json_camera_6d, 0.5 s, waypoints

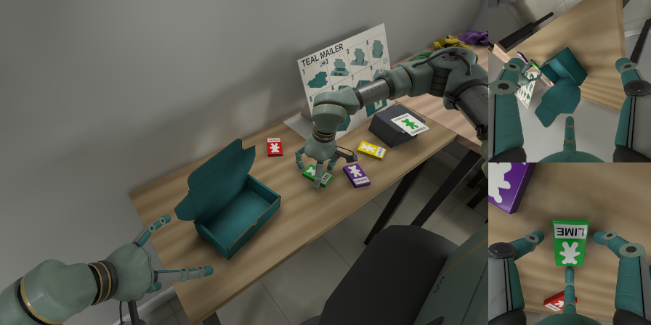R 220 29 853, 4 68 73, -93 30 -22, 83, tips 0 -52 147, 42 24 147, -42 24 147. L -141 195 561, 50 8 86, -55 80 24, 142, tips 0 82 146, 71 -41 147, -71 -41 147. Base. Camera 675, -4 -67 -74
{"right": {"position": [0.220, 0.029, 0.853], "rotation": [0.366, 0.674, -0.642, -0.930, 0.296, -0.219], "gripper": 0.083, "thumb": [0.000, -0.052, 0.147], "index": [0.042, 0.024, 0.147], "middle": [-0.042, 0.024, 0.147]}, "left": {"position": [-0.141, 0.195, 0.561], "rotation": [0.674, 0.591, -0.444, -0.546, 0.803, 0.240], "gripper": 0.142, "thumb": [0.000, 0.082, 0.146], "index": [0.071, -0.041, 0.147], "middle": [-0.071, -0.041, 0.147]}, "base": [0.000, 0.000, 0.000]}

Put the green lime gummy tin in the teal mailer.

{"right": {"position": [0.220, 0.031, 0.855], "rotation": [0.365, 0.675, -0.642, -0.930, 0.295, -0.219], "gripper": 0.079, "thumb": [0.000, -0.047, 0.146], "index": [0.040, 0.023, 0.147], "middle": [-0.040, 0.023, 0.147]}, "left": {"position": [-0.140, 0.195, 0.561], "rotation": [0.674, 0.591, -0.444, -0.546, 0.803, 0.241], "gripper": 0.142, "thumb": [0.000, 0.082, 0.146], "index": [0.071, -0.041, 0.147], "middle": [-0.072, -0.041, 0.147]}, "base": [0.000, 0.000, 0.000]}
